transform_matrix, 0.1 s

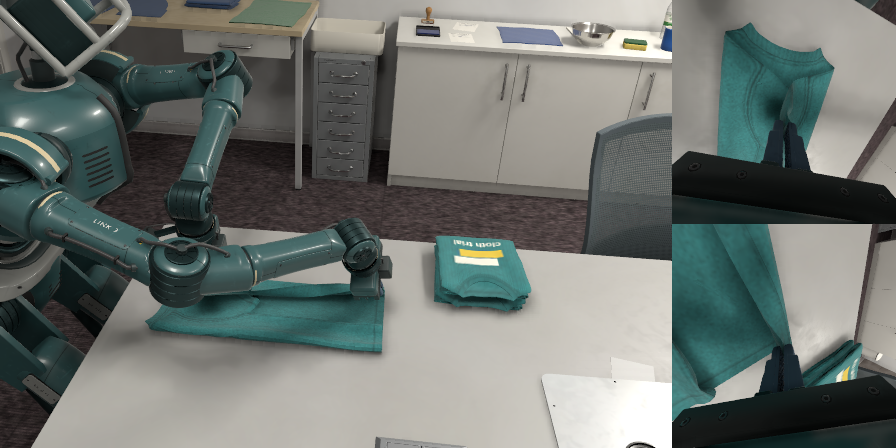R 644 -47 773, 24 51 -83, 1 85 53, 3. L 323 -99 807, 2 29 -96, 2 96 29, 5. Base. Camera 609 -1132 1559, -4 86 -51, 100 7 3
right matrix: -0.971 0.009 0.240 0.644 0.133 0.851 0.509 -0.047 -0.200 0.526 -0.827 0.773; gripper: 0.003
left matrix: -1.000 0.015 0.015 0.323 0.019 0.956 0.292 -0.099 -0.010 0.292 -0.956 0.807; gripper: 0.005
base: 0.000 0.000 0.000

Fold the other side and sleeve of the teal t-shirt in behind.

right matrix: -0.972 0.006 0.234 0.644 0.136 0.828 0.543 -0.050 -0.190 0.560 -0.806 0.767
left matrix: -1.000 0.019 0.016 0.324 0.023 0.950 0.310 -0.108 -0.009 0.311 -0.950 0.790; gripper: 0.007
